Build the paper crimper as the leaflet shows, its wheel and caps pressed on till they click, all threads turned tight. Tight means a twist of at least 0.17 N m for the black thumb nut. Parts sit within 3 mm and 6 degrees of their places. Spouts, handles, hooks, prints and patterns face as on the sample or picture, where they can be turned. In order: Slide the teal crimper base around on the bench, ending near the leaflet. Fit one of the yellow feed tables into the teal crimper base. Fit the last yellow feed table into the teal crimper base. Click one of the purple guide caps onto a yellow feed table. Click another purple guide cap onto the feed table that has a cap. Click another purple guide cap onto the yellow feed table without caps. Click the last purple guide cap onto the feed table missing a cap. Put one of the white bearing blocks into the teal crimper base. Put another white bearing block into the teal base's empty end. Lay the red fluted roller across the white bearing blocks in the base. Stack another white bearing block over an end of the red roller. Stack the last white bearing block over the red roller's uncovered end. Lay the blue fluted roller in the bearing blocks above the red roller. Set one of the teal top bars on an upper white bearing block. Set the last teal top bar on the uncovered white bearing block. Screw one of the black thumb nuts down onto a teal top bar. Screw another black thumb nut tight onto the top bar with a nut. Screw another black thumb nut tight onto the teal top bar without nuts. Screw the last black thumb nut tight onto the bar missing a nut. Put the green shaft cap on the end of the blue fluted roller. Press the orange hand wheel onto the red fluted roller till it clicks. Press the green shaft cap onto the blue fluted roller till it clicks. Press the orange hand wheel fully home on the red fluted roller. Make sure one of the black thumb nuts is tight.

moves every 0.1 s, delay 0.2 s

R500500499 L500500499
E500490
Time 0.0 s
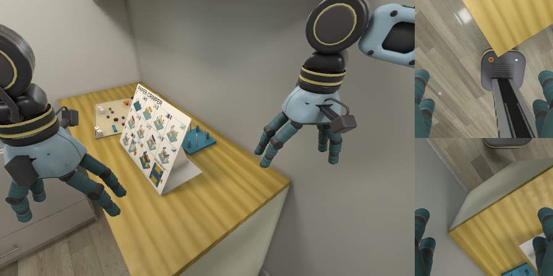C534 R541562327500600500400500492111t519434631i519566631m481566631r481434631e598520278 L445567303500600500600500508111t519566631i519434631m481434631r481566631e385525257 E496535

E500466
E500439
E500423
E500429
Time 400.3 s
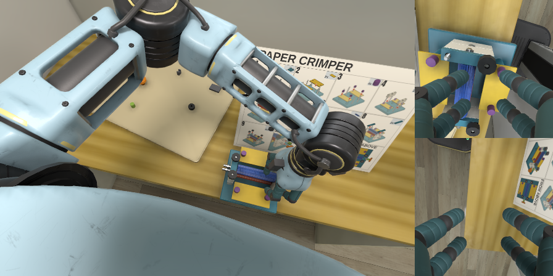C563 R601575272500600500509500600039t519472631i519528631m481528631r481472632e621545203 L539620284492600500498500400032t519524631i519476631m481477631r481523631e478544318 E519563

L473499530501451498500
L472504531501451499500e463494513
L472508531501451499500
L472509530501451499500
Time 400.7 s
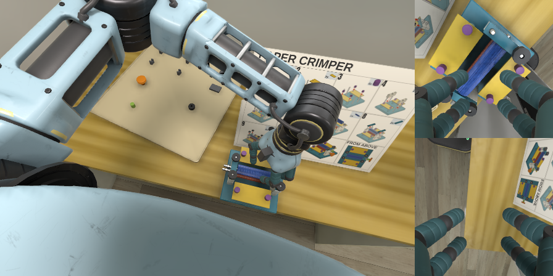C563 R601575272500600500509500600039t519472631i519528631m481528631r481472632e622545203 L532616292495600497545500411032t519524631i519476631m481476631r481524631e468541322 E519563

L472510530502451499500
L473510530502450499500
L472510530502450500500
L473510530502451500500
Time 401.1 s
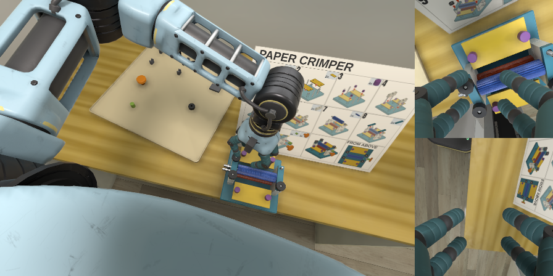C563 R601574272500600500509500600039t519472631i519528631m481528631r481472632e622545203 L524619301498600497584500446032t519524631i519476631m481476631r481524631e457540326 E519563

L472510531502451500500
L473510531503451500500
L472510530503451500500e473500500
L473510530503451501500e477499499
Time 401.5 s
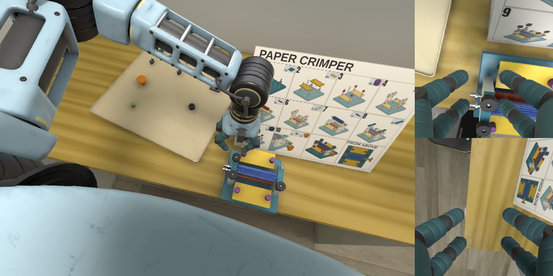C563 R601574272500600500509500600039t519472631i519528631m481528631r481472632e622545203 L517622310500600498599500489032t519524631i519476631m481476631r481524631e447541327 E519563

L473509530502451501500
L473510530502450501500
L473510530502450501500
L473510530502450502500
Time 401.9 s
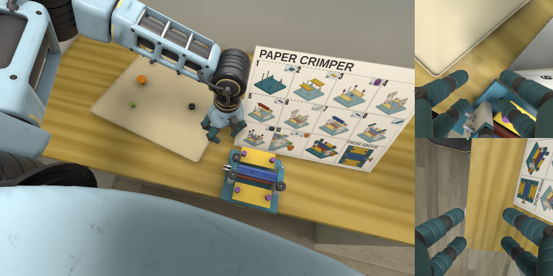C563 R601574272500600500509500600039t519472631i519528631m481528631r481472632e622545203 L508625321500600500588500547032t519524631i519476631m481476631r481524631e438540327 E519563

L473510530502451502500
L473510530501451502500
L473510531501451502500e487505498
L473510531501451502500e486503497
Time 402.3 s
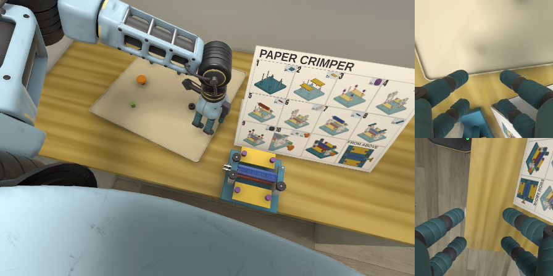C563 R601574272500600500509500600039t519472631i519528631m481528631r481472632e622545203 L500628330498600501552500585032t519524631i519476631m481476631r481524631e432542326 E519563

L473510531501451503500
L472510531500451503500
L473509531500451503500
L473510530500451502500
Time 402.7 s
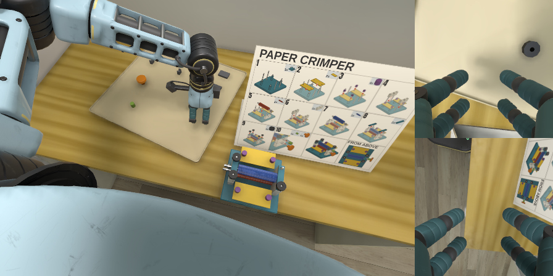C563 R601574272500600500509500600039t519472631i519528631m481528631r481472632e622545203 L491631340495600500502500600032t519524631i519476631m481476631r481524631e427543325 E519563

L474510529500452502500
L476509526500455502500
L482506520500467501500
L489503512500481501500
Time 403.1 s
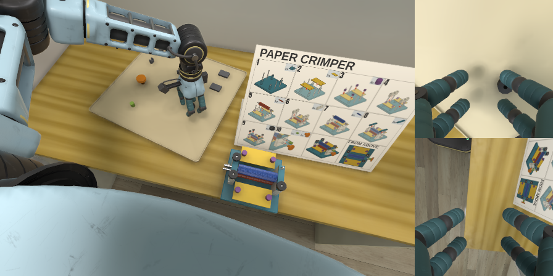C563 R601573271500600500509500600039t519472631i519528631m481528631r481472632e622545203 L483634349494600496452501588032t519524631i519476631m481476631r481524631e424545324 E519563

hold
hold
hold
L499500499
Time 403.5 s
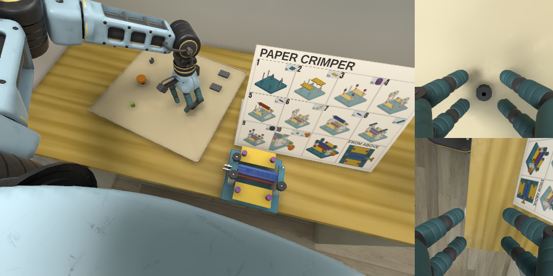C563 R601573271500600500509500600039t519472631i519528631m481528631r481472632e622545203 L480635353494600494434500575032t519524631i519476631m481476631r481524631e423547324 E519563

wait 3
L500506500
L500512500
L500520500500501500500
L500524500
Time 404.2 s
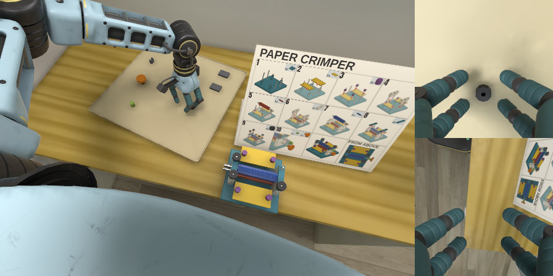C563 R601573271500600500509500600039t519472631i519528631m481528631r481472632e622545203 L480636353494600494433500575032t519524631i519476631m481476631r481524631e423547324 E519563

L500520499
L499514499t500495500i500505500m500505500r500495500
L499507499
L499504499t500495500i500505500m500505500r500495500
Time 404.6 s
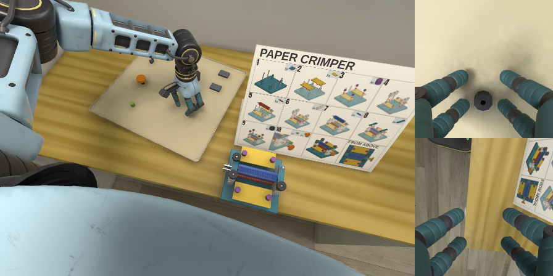C563 R601573271500600500509500600039t519472631i519528631m481528631r481472632e622545203 L480642354493600494434500575032t519524631i519476631m481476631r481524631e425550325 E519563

Lt500495500i500505500m500505500r500495500
Lt500499500i500501500m500501500r500499500
Lt500497499i500506498m500506498r500493498
Lt500495498i500510496m500511496r500488496
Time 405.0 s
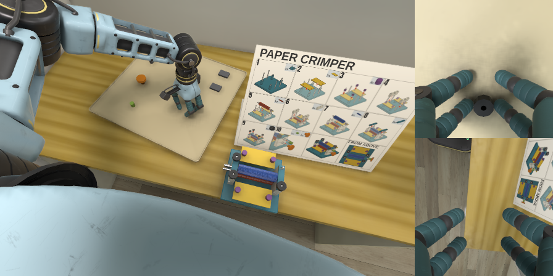C563 R601573271500600500509500600039t519472631i519528631m481528631r481472632e622545203 L480644354494600494434500575022t519519631i519481631m481480631r481520631e425551325 E519563

Lt500493497i500511495m500513495r500486495
Li500508497
Lm500511496
L500498498
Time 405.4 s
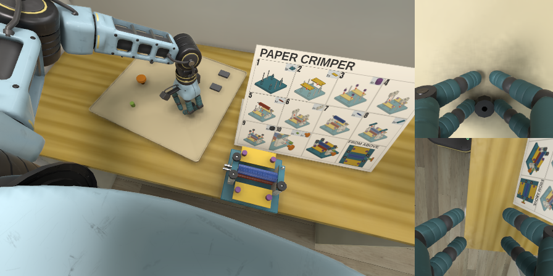C563 R601573272500600500509500600039t519472631i519528631m481528631r481472632e622545203 L480644354494600494434500575005t519512629i519491627m481483630r481519631e425551325 E519563

L502487497
L506474493500501500500
L519465481500504500500
L533464468500508500500
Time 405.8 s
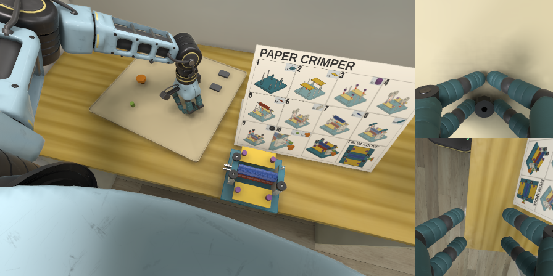C563 R601573271500600500509500600039t519472631i519528631m481528631r481472632e622545203 L481643353493600494434500575001t519511628i519494626m481483630r481518631e425551325 E519563

L544468457500510500500
L550473451500511500500e531486506
L553477449500511500500e538488506
L554479447500511500500e543490505
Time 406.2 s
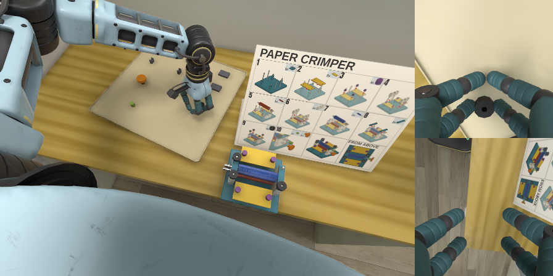C563 R601573271500600500509500600039t519472631i519528631m481528631r481472632e622545203 L491632344493600495440500580001t519511628i519494626m481483630r481518631e427546325 E519563

L554479447499511500500e546491503
L554479446499511499500
L554480446499511499500
L554480446499511499500
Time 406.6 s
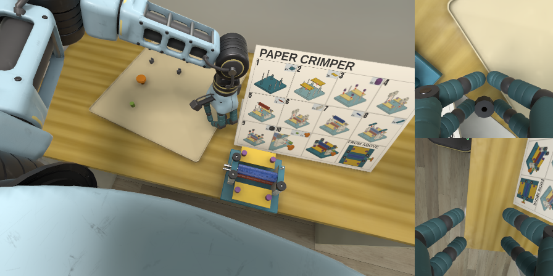C563 R601573272500600500509500600039t519472631i519528631m481528631r481472632e622545203 L508626329492600496450499587001t519511628i519494626m481483630r481518631e439542327 E519563

L554480447500511499500
L554480447500512499500
L554481447500512499500
L552484448499511499500
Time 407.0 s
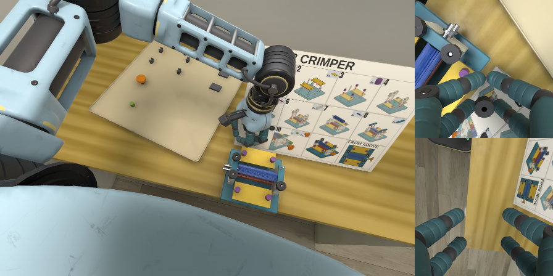C563 R601573272500600500509500600039t519472631i519528631m481528631r481472632e622545203 L525619313492600497461500592001t519511628i519494626m481483630r481518631e455540326 E519563

L544495455499510499500
L534506464500508499500
L521510477500506499500
L511508488
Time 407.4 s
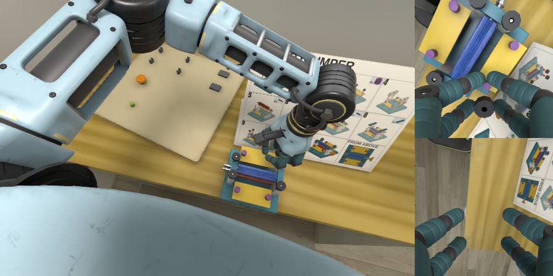C563 R601573272500600500509500600039t519472631i519528631m481528631r481472632e622545204 L539615299491600498470500596001t519511628i519494626m481483630r481518631e472540321 E519563

L504504495
hold
hold
hold
